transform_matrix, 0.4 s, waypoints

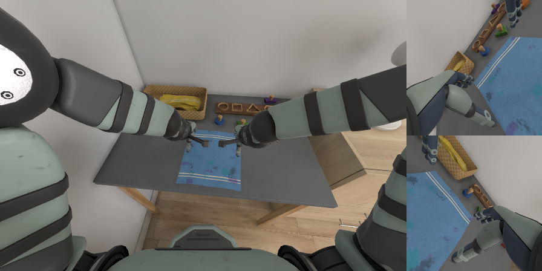R 449 -134 99, 1 0 -100, 100 -9 0, 81, tips 13 -11 103, 18 87 105, 4 90 106, -11 90 102. L 467 46 98, 0 1 -100, -99 17 0, 81, tips 12 10 103, 18 -89 104, 3 -90 106, -10 -90 103. Base. Head 0 52. Camera 123 -2 556, 62 0 -78, 0 -100 0
right matrix: 0.088 0.996 0.005 0.449 0.996 -0.088 0.003 -0.134 0.003 0.005 -1.000 0.099; gripper: 0.081; thumb: 0.013 -0.011 0.103; index: 0.018 0.087 0.105; middle: 0.004 0.090 0.106; ring: -0.011 0.090 0.102
left matrix: -0.171 -0.985 0.002 0.467 -0.985 0.171 0.007 0.046 -0.008 -0.001 -1.000 0.098; gripper: 0.081; thumb: 0.012 0.010 0.103; index: 0.018 -0.089 0.104; middle: 0.003 -0.090 0.106; ring: -0.010 -0.090 0.103
base: 0.000 0.000 0.000
head: -0.001 0.901

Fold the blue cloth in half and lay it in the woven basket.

right matrix: 0.087 0.996 0.000 0.451 0.996 -0.087 0.002 -0.132 0.002 0.000 -1.000 0.098; thumb: 0.013 -0.011 0.104; index: 0.018 0.088 0.105
left matrix: -0.172 -0.985 -0.002 0.469 -0.985 0.172 0.005 0.046 -0.005 0.003 -1.000 0.097; thumb: 0.012 0.010 0.104; middle: 0.004 -0.090 0.106
base: 0.003 0.001 0.001
